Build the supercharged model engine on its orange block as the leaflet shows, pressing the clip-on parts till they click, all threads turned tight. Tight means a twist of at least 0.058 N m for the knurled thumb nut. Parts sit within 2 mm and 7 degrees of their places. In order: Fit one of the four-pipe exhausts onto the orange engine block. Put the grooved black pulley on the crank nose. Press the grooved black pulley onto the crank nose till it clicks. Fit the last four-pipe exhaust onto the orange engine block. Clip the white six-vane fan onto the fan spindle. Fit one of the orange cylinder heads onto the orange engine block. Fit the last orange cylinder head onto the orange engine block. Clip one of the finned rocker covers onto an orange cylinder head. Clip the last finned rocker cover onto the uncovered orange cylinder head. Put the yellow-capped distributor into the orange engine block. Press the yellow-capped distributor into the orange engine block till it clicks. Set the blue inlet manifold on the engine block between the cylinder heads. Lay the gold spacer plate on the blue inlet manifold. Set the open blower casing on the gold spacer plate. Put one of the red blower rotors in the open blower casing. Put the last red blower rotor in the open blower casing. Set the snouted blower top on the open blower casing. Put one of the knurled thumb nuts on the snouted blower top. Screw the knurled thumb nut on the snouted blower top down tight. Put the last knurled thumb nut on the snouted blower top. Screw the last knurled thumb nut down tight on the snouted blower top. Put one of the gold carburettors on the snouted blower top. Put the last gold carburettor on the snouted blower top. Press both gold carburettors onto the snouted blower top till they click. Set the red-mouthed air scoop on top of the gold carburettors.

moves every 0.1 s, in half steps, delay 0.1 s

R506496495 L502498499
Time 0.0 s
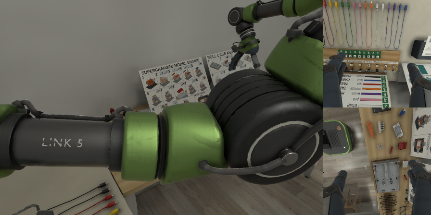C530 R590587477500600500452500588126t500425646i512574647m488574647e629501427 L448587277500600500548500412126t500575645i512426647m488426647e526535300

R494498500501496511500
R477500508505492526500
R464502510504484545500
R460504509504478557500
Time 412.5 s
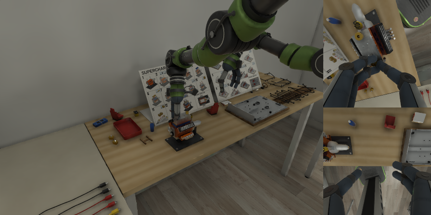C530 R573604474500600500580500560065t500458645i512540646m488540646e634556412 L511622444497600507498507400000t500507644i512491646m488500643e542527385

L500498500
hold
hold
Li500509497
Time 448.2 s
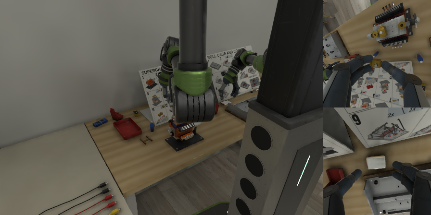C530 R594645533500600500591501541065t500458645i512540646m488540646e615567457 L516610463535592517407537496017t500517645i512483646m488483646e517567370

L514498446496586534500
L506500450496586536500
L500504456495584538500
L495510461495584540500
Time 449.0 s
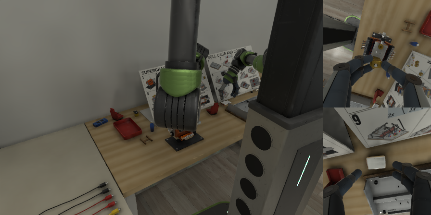C530 R594645533500600500591501541065t500458645i512540646m488540646e615567457 L517612449499600493433505574017t500517644i512483646m488483646e506563357

L497540495
L499524498501510504500
hold
hold
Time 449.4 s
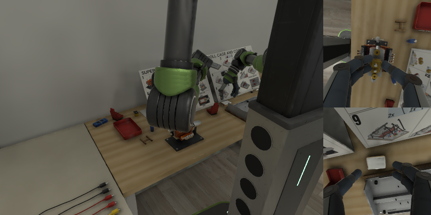C530 R594645533500600500591500541065t500458645i512540646m488540646e615567457 L516618449488599493447500585017t500517644i512483646m488483646e504562356

hold
L501500496500500500500
hold
L499502498499500498500
L497502497497500495500
L495504496498500493500
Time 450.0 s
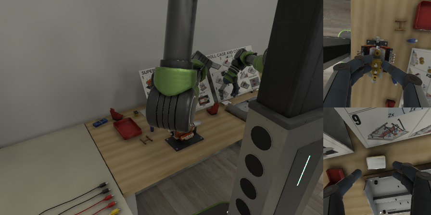C530 R594645533500600500591500541065t500458645i512540646m488540646e615567457 L516619448488599493448500585017t500517644i512483646m488483646e503562356

L497504497
L497506495
L499508498
L501506496
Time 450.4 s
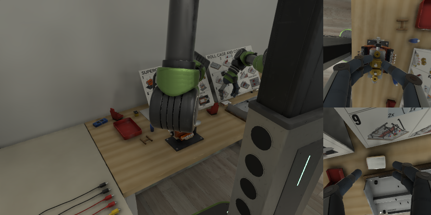C530 R594645533500600500591501541065t500458645i512540646m488540646e615567457 L515620448491599492448502585017t500517644i512483646m488483646e505562355

hold
L502502499
L502502499
L502502501
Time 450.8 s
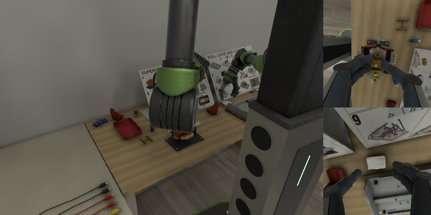C530 R594645533500600500591500541065t500458645i512540646m488540646e615567457 L515620448491599492448502585017t500517644i512483646m488483646e505562355

hold
L500502500
L498504499
L499504498
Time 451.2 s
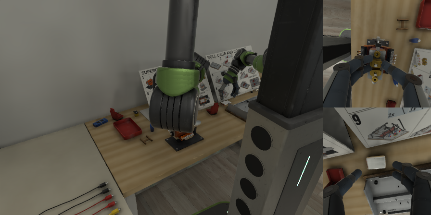C530 R594645533500600500591500541065t500458645i512540646m488540646e615567457 L515620448491599492448502585017t500517644i512483646m488483646e505562355

L501506496
hold
hold
hold
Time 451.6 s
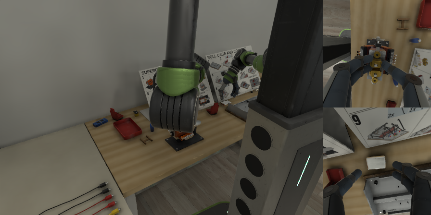C530 R594645533500600500591501541065t500458645i512540646m488540646e615567457 L515621448491599492448502585017t500517645i512483646m488483646e505562355

Lt500493498i500507498m500508497
Lt500498499i500502499m500503499
Lt500501500i500499500m500499500
Lt500502500i500497500m500497500
Lt500502500i500496500m500496500
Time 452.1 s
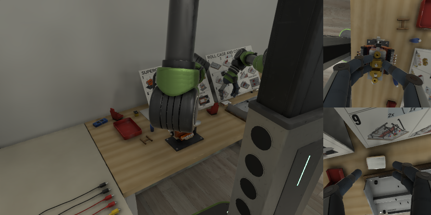C530 R594645533500600500591501541065t500458645i512540646m488540646e615567457 L515621448491599492448502585019t500519645i512483646m488483646e505562355

Lt500502500
Lt500502500
Lm500498500
Lt500502500i500498500
hold
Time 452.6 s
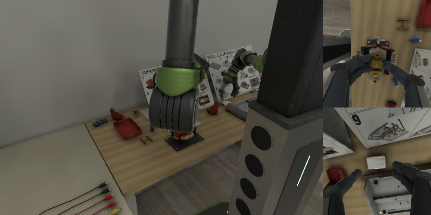C530 R594645533500600500591500541065t500458645i512540646m488540646e615567457 L515621448491599492448502585027t500522645i512479646m488478646e505562355

L500498500
L501488498t500501500
L501476498
L501466498
L500464500
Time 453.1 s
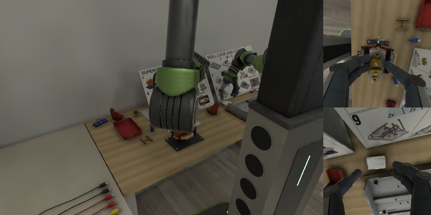C530 R594645533500600500591500541065t500458645i512540646m488540646e615567457 L515619448491599492448502585029t500524645i512477646m488477646e505562355

L498472520509500490500
L496482536516500482500
L496496536516500482500
L497506524512500489500
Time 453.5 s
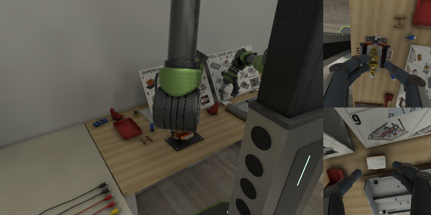C530 R594645533500600500591500541065t500458645i512540646m488540646e615567457 L515616451496600496448501586029t500524645i512477646m488477646e507562355

L500516508
L500524500
L499528498
L499532498i500499501m500499501
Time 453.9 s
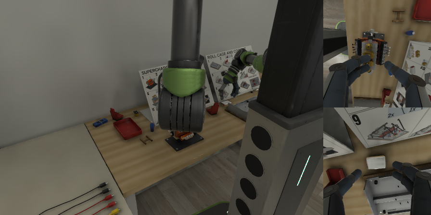C530 R594645533499600500591501541065t500458645i512540646m488540646e615567457 L515617454500600500448500586029t500524645i512478645m488478645e509562354

L499532498
Lm500498503
R499500502 Li500496504
Lm500497504
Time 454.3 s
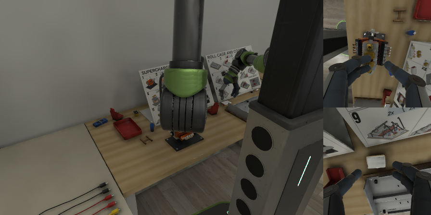C530 R594645532499600500591501541065t500458645i512540646m488540646e615567457 L515617453500600499449501586028t500524645i512479644m488479644e509562354

Li500495505m500496505
hold
Li500495505m500496505
Li500494504m500495504
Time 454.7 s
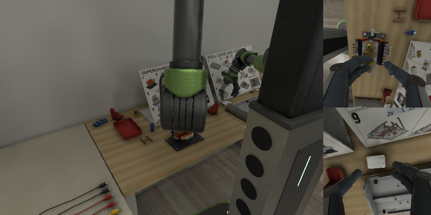C530 R594645532499600500591501541065t500458645i512540646m488540646e615567457 L515617454501600499449501586028t500524645i512479645m488479645e510562354

R498504501 Li500494504m500495504
R494522505499498498500 Li500493504
R491542508 Lm500494504
R491554510 Li500492504
R494554507
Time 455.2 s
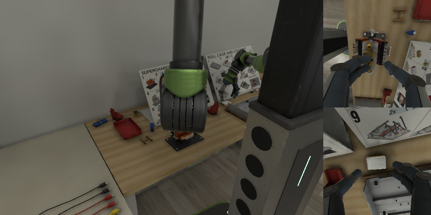C530 R594647533500600500591500541065t500458645i512540646m488540646e615567458 L515617454501600499449501586028t500524645i512479646m488478646e510562355

R496544505 Li500492504m500493504
R498534501 Li500492504
Li500492504
Lm500493504
